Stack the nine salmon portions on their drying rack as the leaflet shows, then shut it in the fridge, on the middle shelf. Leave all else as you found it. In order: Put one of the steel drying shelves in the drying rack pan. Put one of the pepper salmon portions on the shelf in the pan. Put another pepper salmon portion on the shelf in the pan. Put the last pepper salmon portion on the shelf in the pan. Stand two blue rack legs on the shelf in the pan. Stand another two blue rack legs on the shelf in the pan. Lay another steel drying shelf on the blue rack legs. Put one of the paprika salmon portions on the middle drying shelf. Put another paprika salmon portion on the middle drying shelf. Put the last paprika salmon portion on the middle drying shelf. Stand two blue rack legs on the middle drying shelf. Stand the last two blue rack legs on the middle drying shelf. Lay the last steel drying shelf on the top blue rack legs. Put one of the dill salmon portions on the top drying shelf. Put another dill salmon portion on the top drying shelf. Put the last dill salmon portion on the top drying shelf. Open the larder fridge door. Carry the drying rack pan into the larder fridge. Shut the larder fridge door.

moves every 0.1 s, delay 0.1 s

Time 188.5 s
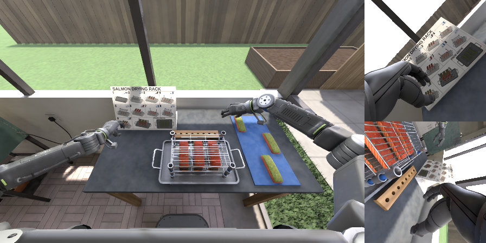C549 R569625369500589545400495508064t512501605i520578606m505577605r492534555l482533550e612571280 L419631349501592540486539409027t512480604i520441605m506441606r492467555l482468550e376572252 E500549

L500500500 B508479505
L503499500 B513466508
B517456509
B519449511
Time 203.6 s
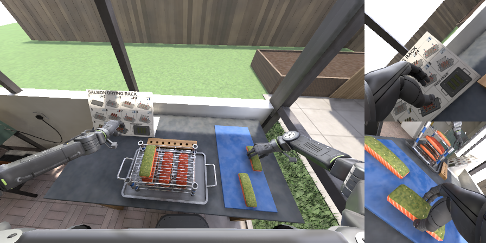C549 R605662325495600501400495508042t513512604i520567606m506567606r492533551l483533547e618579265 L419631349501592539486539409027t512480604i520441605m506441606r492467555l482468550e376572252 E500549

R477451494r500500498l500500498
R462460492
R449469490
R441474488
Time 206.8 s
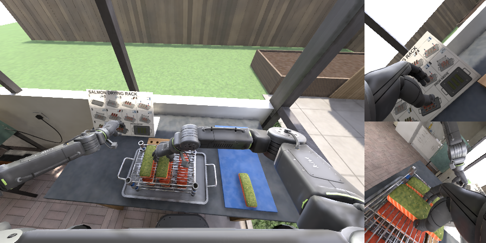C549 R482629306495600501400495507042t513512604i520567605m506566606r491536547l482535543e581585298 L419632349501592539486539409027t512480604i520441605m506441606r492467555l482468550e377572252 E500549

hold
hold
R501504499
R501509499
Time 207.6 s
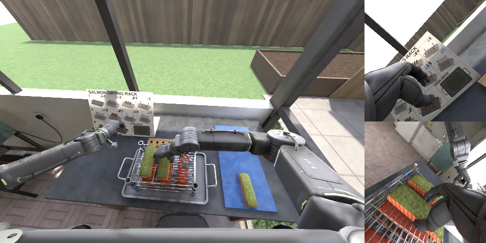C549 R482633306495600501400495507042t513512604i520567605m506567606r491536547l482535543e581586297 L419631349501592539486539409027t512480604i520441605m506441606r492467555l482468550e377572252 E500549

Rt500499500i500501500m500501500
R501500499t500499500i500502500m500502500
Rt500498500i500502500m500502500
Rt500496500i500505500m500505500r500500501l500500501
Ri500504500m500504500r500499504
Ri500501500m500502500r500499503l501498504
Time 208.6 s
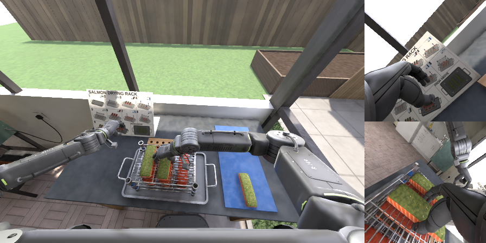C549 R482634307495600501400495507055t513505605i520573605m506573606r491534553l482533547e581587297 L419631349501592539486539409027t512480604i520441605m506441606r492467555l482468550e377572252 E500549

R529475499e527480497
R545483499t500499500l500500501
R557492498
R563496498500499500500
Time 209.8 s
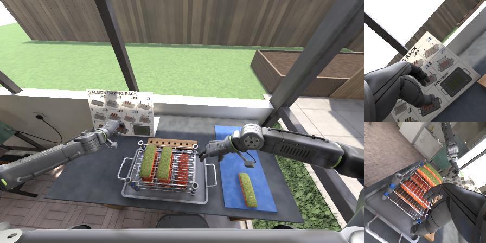C549 R534626305495600502400494506064t513501605i520577605m506578606r491534555l482533550e621568267 L419631349501592539486539409027t512480604i520441605m506441606r492467555l482468550e376572252 E500549

R557520477
R555523474500499499500
R554524472
R554525472501499499500
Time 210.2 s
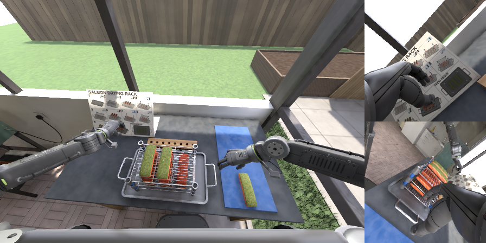C549 R555633298494600503400494505064t513501605i520577605m506578606r491534555l482533550e628562250 L419631349501592539486539409027t512480604i520441605m506441606r492467555l482468550e376572252 E500549

R552528474
R549532476
R543539481500499500500
R535543485
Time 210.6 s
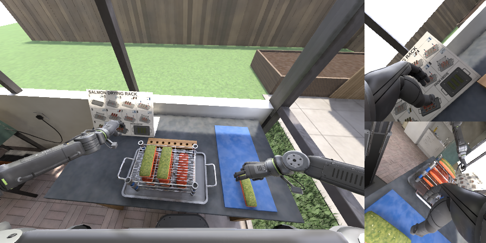C549 R573643289495600504400494504064t513501605i520577605m506578606r491534555l482533550e630556239 L419631349501592540486539409027t512480604i520441605m506441606r492467555l482468550e376573252 E500549

R523533491
R511517495
hold
hold
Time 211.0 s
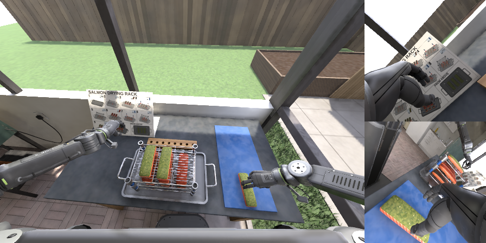C549 R582655285494600503400494503064t513501605i520577605m506578606r491534555l482533550e630559240 L418631349501592539486539409027t512480604i520441605m506441606r492467555l482468550e376573252 E500549

hold
hold
hold
hold
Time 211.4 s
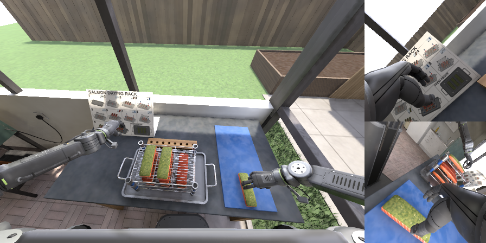C549 R582655285495600503400495503064t513501605i520577605m506578606r491534555l482533550e630559240 L419631349501592539486539409027t512480604i520441605m506441606r492467555l482468550e376572252 E500549

R499499499
hold
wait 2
R500512500
R500525501500501500500
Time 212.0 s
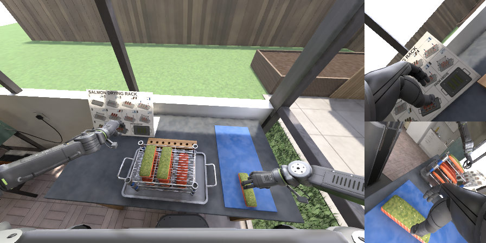C549 R582655285495600503400495503064t513501605i520577605m506578606r491534555l482533550e630559240 L419631349501592539486539409027t512480604i520441605m506441606r492467555l482468550e376573252 E500549

R501535502
R501534502e494521519
R501524501501501499500
hold
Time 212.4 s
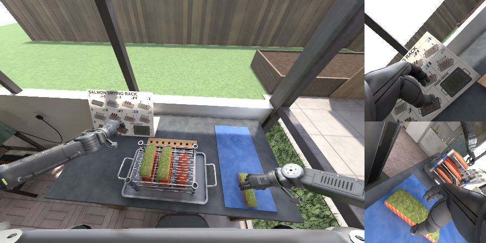C549 R582665286494600503400494504064t513501605i520577605m506578606r491534555l482533550e629565245 L419631349501592539486539409027t512480604i520441605m506441606r492467555l482468550e376573252 E500549

hold
Rt500502500i500497500m500498500
Rt500508500i500491500m500492500
Rt500512500i500488500m500489500
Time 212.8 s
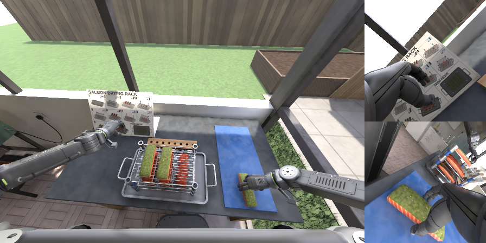C549 R583668286495600504400495505063t513501605i520577605m506577606r491534555l482533550e628567247 L419631349501592539486539409027t512480604i520441605m506441606r492467555l482468550e376573252 E500549

Rt500511500i500489500m500488500
Rt500509500i500499500m500495500
Rt500502500i500499500m500499499
Rt500508499i499497499m499497498r500500499l501500499
Rt501513498i499493499m499494498r500500497l501500498
R499496499t501515498i499492499m500493498
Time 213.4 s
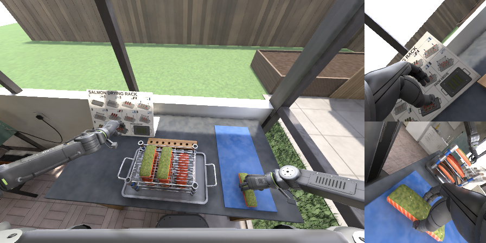C549 R583668286495600504400495505044t513510605i520567605m505567605r491534555l482533549e628567246 L419631349501592539486539409027t512480604i520441605m506441606r492467555l482468550e376573252 E500549

R499479499t501515498i499491500m500491499l501500498
R499459499t501515498i500491499r500500498l501500498
R497446500r500500498
R493444503r500500498l500500498
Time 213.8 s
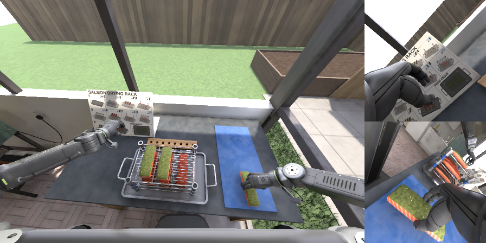C549 R582659286495600504400495505042t513511605i520566605m505566605r492534552l483533547e629563243 L418632349501592539486539409027t512480604i520441605m506441606r492467555l482468550e376573252 E500549

R481450509
R469457516r500500498l500500498
R458464522499501501500
R451469526
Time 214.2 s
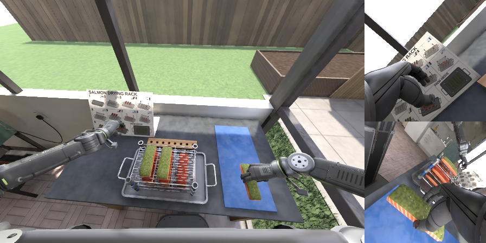C549 R575642290496600504400495505042t513511605i520565605m505566606r492534550l482533545e630556239 L418631350501592540486539409027t512480604i520441605m506441606r492467555l482468550e376573253 E500549

R447470527500502501500m500493498r500501498l500501499
R445471526
R444474523
R443477520501501500500e486515545
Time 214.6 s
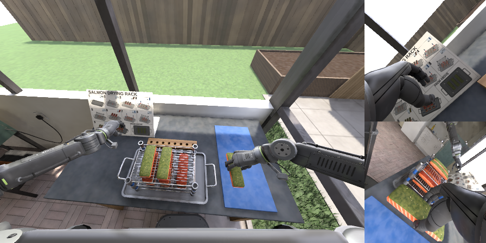C549 R557632300495600503400495507042t513511605i520565605m506566605r492534548l482534543e629561247 L419632349501592539486539409027t512480604i520441605m506441606r492467555l482468550e376573252 E500549

R440482515
R438487510
R436493504
R435497500500501501500
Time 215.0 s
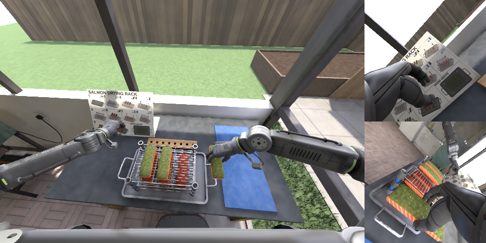C549 R536627305496600503400496507042t513511605i520565605m506566605r492534548l482534543e623566264 L419631349501592539486539409027t512480604i520441605m506441606r492467555l482468550e376572252 E500549

R434499498
R435501497
R440505497
R448508498
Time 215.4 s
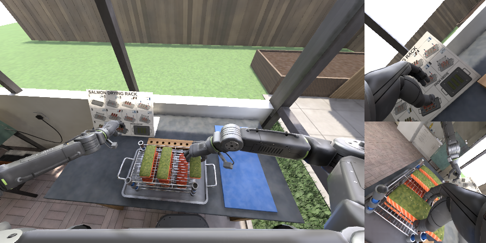C549 R513627305496600503400495508042t513511605i520565605m506566605r492534548l482534543e610575281 L419631349501592539486539409027t512480604i520441605m506441606r492467555l482468550e376572252 E500549

R466507498
R484504498
hold
hold
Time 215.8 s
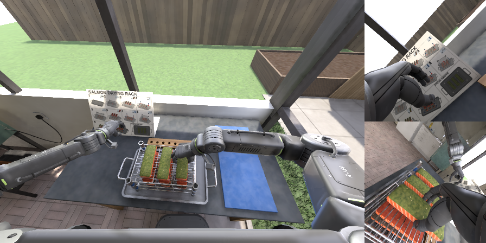C549 R501629305495600503400495508042t513511605i520565605m506566605r492534548l482534543e600581289 L419632349501592539486539409027t512480604i520441605m506441606r492467555l482468550e377572252 E500549

hold
hold
hold
hold
R502499499
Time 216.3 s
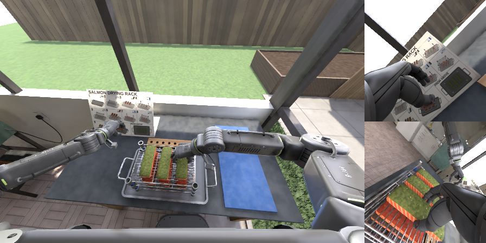C549 R501629305495600503400495508042t513511605i520565605m506566605r492534548l482534543e599581289 L419632349501592539486539409027t512480604i520441605m506441606r492467555l482468550e377572252 E500549

hold
hold
hold
hold
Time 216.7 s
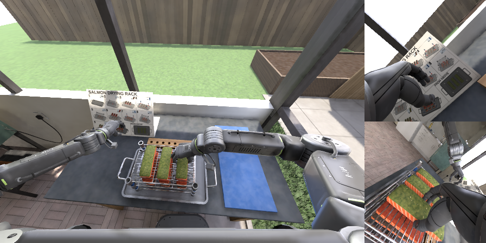C549 R502629305495600503400495508042t513511605i520565605m506566605r492534548l482534543e599581289 L419631349501592539486539409027t512480604i520441605m506441606r492467555l482468550e376572252 E500549

R501504498
R501509498
R501513498
R501513498t500512498i499494499m500495499r500501500l500501500
R501509499t500504500i500498500m500498500
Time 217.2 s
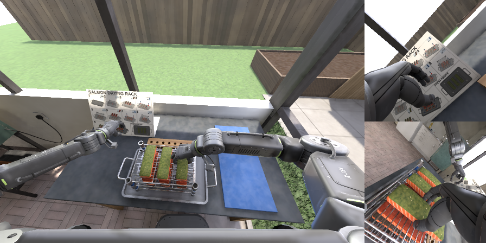C549 R502632305495600503400495508042t513511605i520565605m506566605r492534548l482534543e599582288 L419632349501592539486539409027t512480604i520441605m506441606r492467555l482468550e377572252 E500549

Rt500499500i500501500m500501500r500499500l500499500
Rt500499500i500501500m500501500r500499500l500499500
Rt500499500i500502500m500502500
Rt500498500i500502500m500502500
Rt500496500i500505500m500506500r500500501l500500501
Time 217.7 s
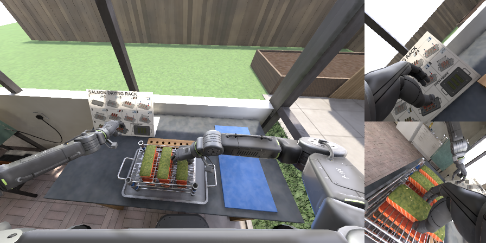C549 R502634305495600503400495508047t513508605i520568605m506568606r492534548l482534543e599583288 L419632349501592539486539409027t512480604i520441605m506441606r492467555l482468550e377572252 E500549

Rm500505500l501499502
Rt500499500r500500504l501499504
Rm499500500
R501497498t500498500i500503500m499503500
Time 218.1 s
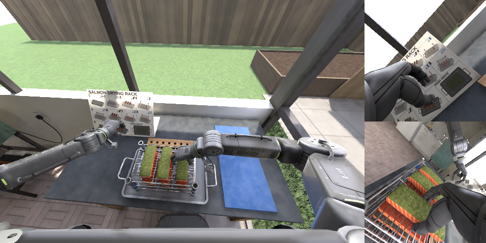C549 R502634305495600503400495508055t512505605i520572605m506573606r492534551l482533546e599583288 L419631349501592539486539409027t512480604i520441605m506441606r492467555l482468550e377572252 E500549

R501483499t500496500i500506500m500505500r500500502l500500501e501489505
R501471499t500496500l500500501
R501473499r500500502l500500501
R500485498500499500500l500500502
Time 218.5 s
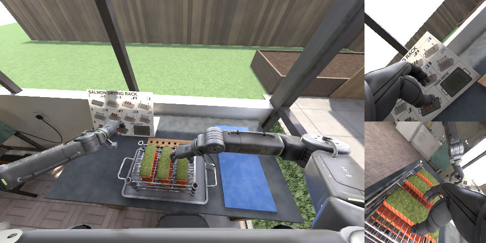C549 R502628305495600504400495508063t512502605i520578605m506577606r492534553l482533548e600581289 L419632349501592539486539409027t512480604i520441605m506441606r492467555l482468550e377572252 E500549

Rr500500502
hold
hold
R501499499 L501498499
R501494499e500494500 L501494499e500496501
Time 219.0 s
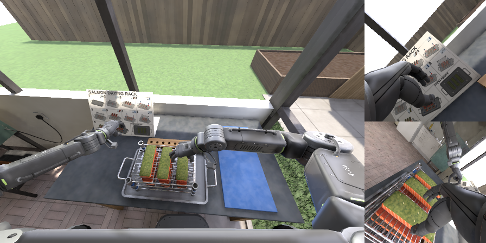C549 R501626305495600503400495507064t512501605i520578605m506578606r492534555l482533550e600579290 L419632349501592539486539409027t512480604i520441605m506441606r492467555l482468550e377572252 E500549

R501486499e500486500 L501486499e501487501
R501477499e500477500 L501477499e500478501
R501472499e500473501 L501471498e500474501
R501470499e500473501 L501470498e500474500
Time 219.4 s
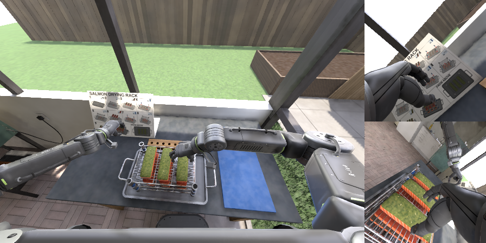C549 R502626305495600503400495507064t512501605i520578605m506578606r492534555l482533550e600579290 L419631349501592539486539409027t512480604i520441605m506441606r492467555l482468550e377572252 E500549

R501474499e500475501 L501473499e500475501
R501482499e499480500 L501481499e501481501
hold
hold
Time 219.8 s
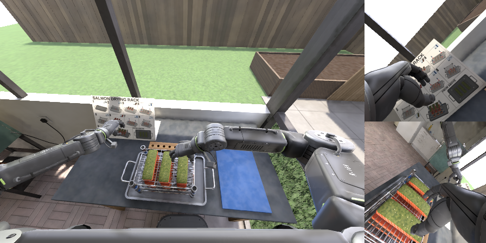C549 R502625305495600503400495507064t512501605i520578605m506578606r492534555l482533550e600578290 L419631349501592539486539409027t512480604i520441605m506441606r492467555l482468550e376572252 E500549

hold
hold
hold
B500502502
B499506505
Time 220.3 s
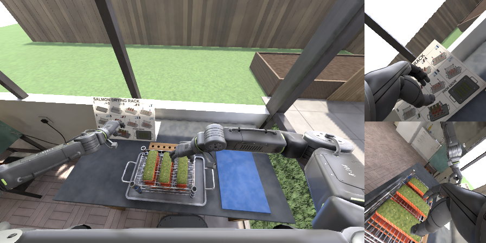C549 R502626305495600503400495507064t512501605i520578605m506578606r492534555l482533550e600579290 L419631349501592539486539409027t512480604i520441605m506441606r492467555l482468550e377572252 E500549

B498510508
B498514512
B497519516
L498500499 B496524520
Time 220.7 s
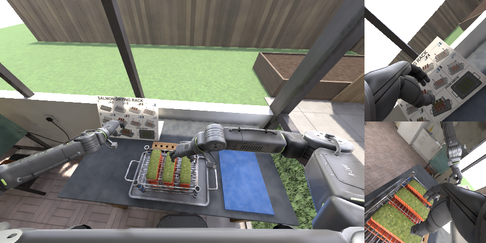C549 R501626305495600503400494507064t512501605i520578605m506578606r492534555l482533550e599579290 L418631349501592539486539409027t512480604i520441605m506441606r492467555l482468550e376572252 E500549

B496527524
B495531527
B494535530
B493539534
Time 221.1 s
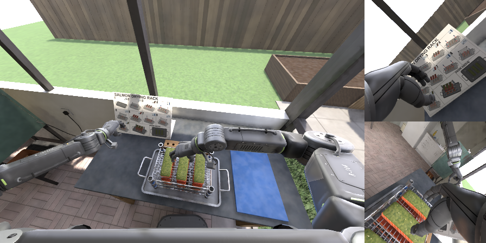C549 R501626305495600503400495507064t512501605i520578605m506578606r492534555l482533550e599579290 L419631349501592539486539409027t512480604i520441605m506441606r492467555l482468550e376572252 E500549

B493542537
B492545539
B491549542
B491552545
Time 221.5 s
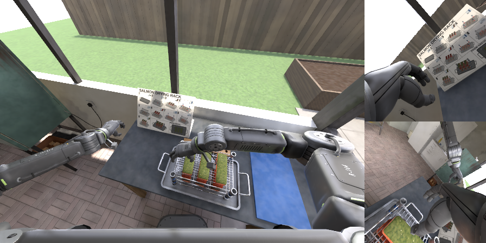C549 R501626305495600503400495507064t512501605i520578605m506578606r492534555l482533550e599579289 L419631349501592539486539409027t512480604i520441605m506441606r492467555l482468550e376572251 E500549

B491554547
B490556549
B489559551
B488561553
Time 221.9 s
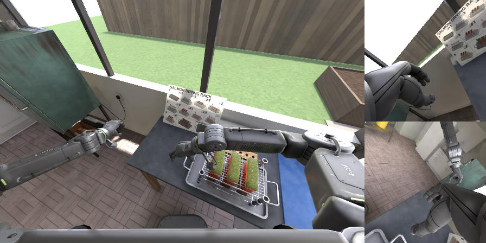C549 R501626305495600503400495507064t512501605i520578605m506578606r492534555l482533550e600579289 L419631349501592539486539409027t512480604i520441605m506441606r492467555l482468550e376572251 E500549

B488562554
B488563555
B488564556
B487565557
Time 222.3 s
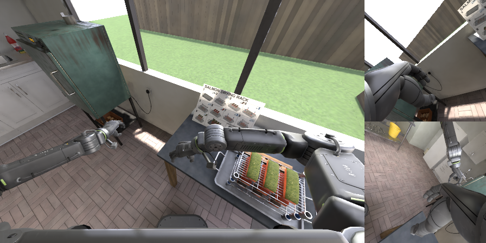C549 R502626305495600503400495507064t512501605i520578605m506578606r492534555l482533550e600579289 L419631349501592539486539409027t512480604i520441605m506441606r492467555l482468550e376572251 E500549

B487566557
B487566557
B488566557
R501499498 B488565557
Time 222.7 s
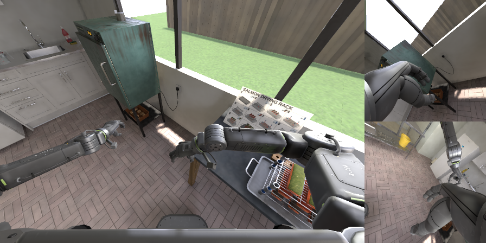C549 R502626305495600503400495507064t512501605i520578605m506578606r492534555l482533550e600579289 L419631349501592539486539409027t512480604i520441605m506441606r492467555l482468550e376572251 E500549

B488565556
B487564555
B488562554
B489560553
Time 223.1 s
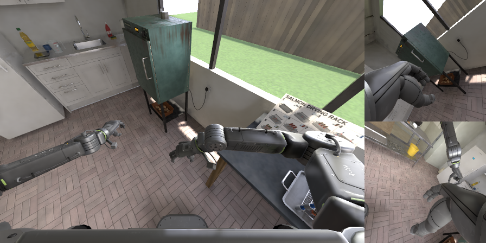C549 R502626305495600503400495507064t512501605i520578605m506578606r492534555l482533550e600578289 L419631349501592539486539409027t512480604i520441605m506441606r492467555l482468550e377572251 E500549

B489559551
B489557549
B490554547
B491552545
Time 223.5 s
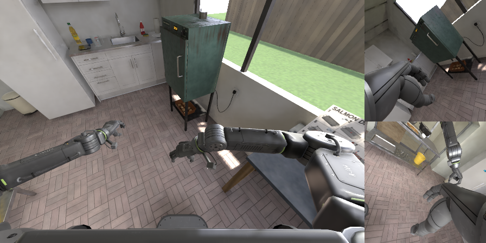C549 R502626305495600503400495507064t512501605i520578605m506578606r492534555l482533550e600578289 L419631349501592539486539409027t512480604i520441605m506441606r492467555l482468550e377572251 E500549

B491549542
B492546540
B493542537
B493539534
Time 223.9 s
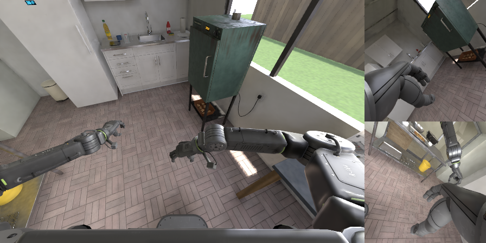C549 R502626305495600503400495507064t512501605i520578605m506578606r492534555l482533550e601578289 L419631349501592539486539409027t512480604i520441605m506441606r492467555l482468550e377572252 E500549

B494535531
B495532527
B495528523
B496524520
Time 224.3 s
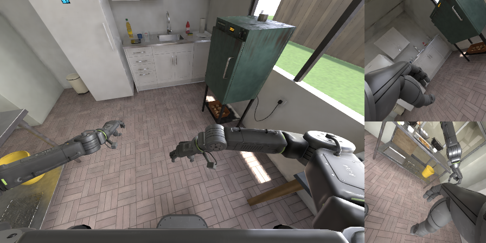C549 R502626305495600503400495507064t512501605i520578605m506578606r492534555l482533550e601578290 L419631349501592540486539409027t512480604i520441605m506441606r492467555l482468550e377572252 E500549

B497519517
B498515513
B498510509
B499506506
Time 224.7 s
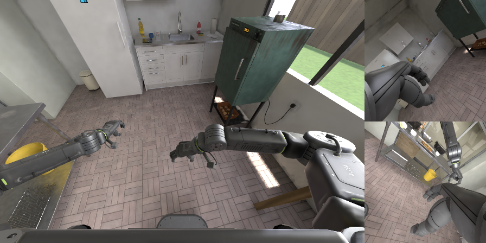C549 R502626305495600503400495507064t512501605i520578605m506578606r492534555l482533550e601578290 L419631349501592540486539409027t512480604i520441605m506441606r492467555l482468550e377572252 E500549

hold
B502501500
B505501500
B508502501
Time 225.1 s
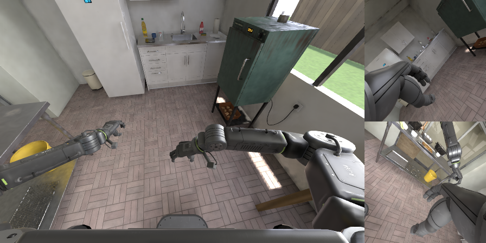C549 R502626305495600504400495507064t512501605i520578605m506578606r492534555l482533550e600579290 L419631349501592540486539409027t512480604i520441605m506441606r492467555l482468550e377572252 E500549

B510503501
B513504501
B516505502
B519505502
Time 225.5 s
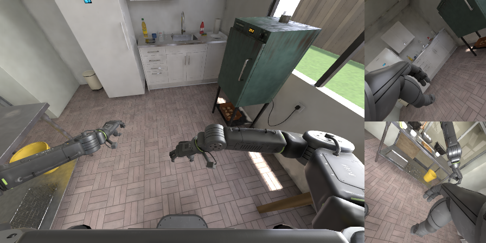C549 R502626305495600503400495507064t512501605i520578605m506578606r492534555l482533550e600579290 L419631349501592539486539409027t512480604i520441605m506441606r492467555l482468550e377572252 E500549

B522506502
B524507503
B527508503
B529509503
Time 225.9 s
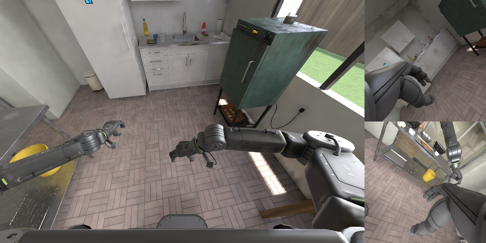C549 R501626305495600503400495507064t512501605i520578605m506578606r492534555l482533550e599579290 L419631349501592539486539409027t512480604i520441605m506441606r492467555l482468550e376572252 E500549

B532509504
B534510504
B537511504
B539512504
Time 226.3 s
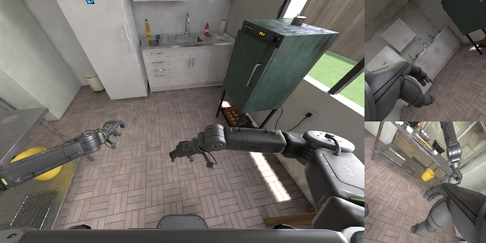C549 R502626305495600504400495507064t512501605i520578605m506578606r492534555l482533550e600579290 L419631349501592540486539409027t512480604i520441605m506441606r492467555l482468550e377572252 E500549

B541512505
B543513505
B545513505
B547514505
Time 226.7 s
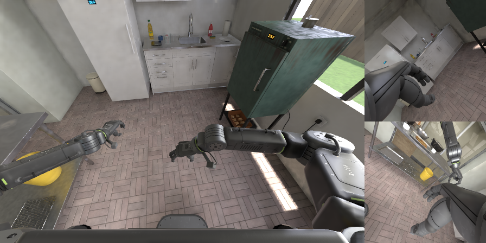C549 R502626305495600503400495507064t512501605i520578605m506578606r492534555l482533550e600579290 L419631349501592539486539409027t512480604i520441605m506441606r492467555l482468550e376572252 E500549

B549514506
B551515506
B553516506
B554516506
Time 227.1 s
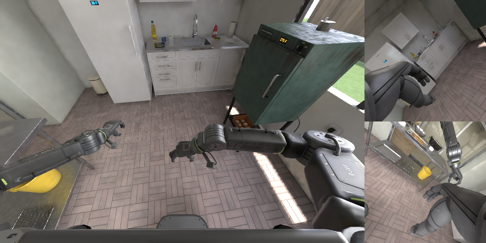C549 R502626305495600503400495507064t512501605i520578605m506578606r492534555l482533550e600579290 L419631349501592539486539409027t512480604i520441605m506441606r492467555l482468550e376572252 E500549

B555516506
B557517506
B558517507
B559517507
